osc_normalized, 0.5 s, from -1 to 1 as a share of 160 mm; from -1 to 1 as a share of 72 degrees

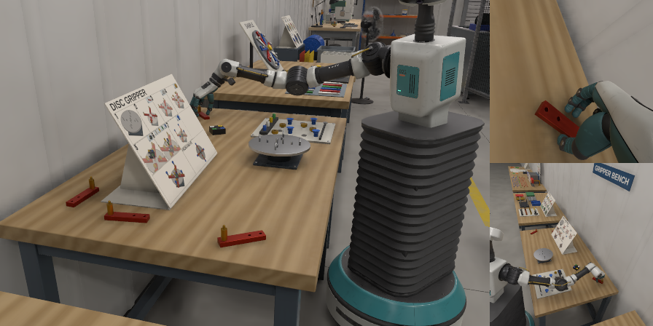R 507 -735 839, 1 -17 -99, 99 -14 4, 36, tips 15 21 124, 24 73 125, 6 72 125, -10 40 66, -22 39 59. Base. Camera 1426 897 1327, -54 -76 -36, -82 57 1

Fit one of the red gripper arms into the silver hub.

[-0.001, 0.000, -0.013, 0.000, 0.000, 0.000, 0.30, 0.000, 0.015, 0.000, 0.000, -0.015, 0.005, 0.000, -0.015, 0.000, 0.000, 0.000, 0.000, 0.000, 0.000, 0.000, 0.000, 0.000, 0.000]
